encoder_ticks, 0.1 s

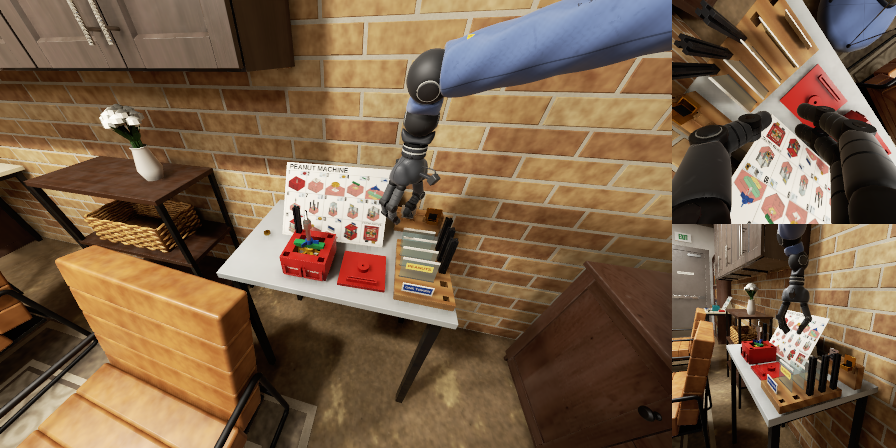R joints 131 31 -124 111 -67 29 42, 707 -158 202, 0 2 -100, -56 83 1, 32, tips 0 -28 176, 15 26 178, -15 26 178. Torso joints 603. Base. Head 4 37. Camera 136 -6 585, 80 6 -60, 7 -100 -1
3543,2396,636,3313,1287,2374,2521,32,0,-28,176,15,26,178,-15,26,178,603,0,0,2048,2094,2471

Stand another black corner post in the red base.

3561,2449,611,3341,1273,2360,2483,32,0,-27,176,15,26,178,-15,26,178,603,0,0,2048,2094,2471
